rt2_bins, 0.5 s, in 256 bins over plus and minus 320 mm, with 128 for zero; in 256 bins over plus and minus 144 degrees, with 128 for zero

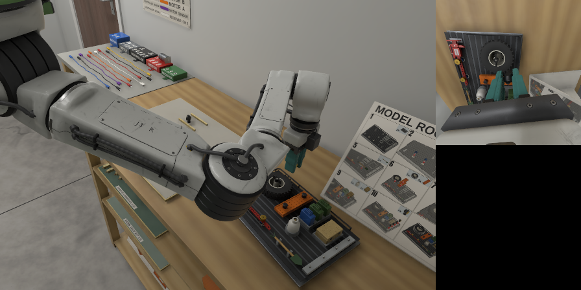R 850 -215 119, 0 1 -100, 100 7 0, 21. Base. Camera 269 -532 649, 55 58 -60, 74 -67 3

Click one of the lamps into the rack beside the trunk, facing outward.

0 119 71 129 128 128 121 227 128 128 128
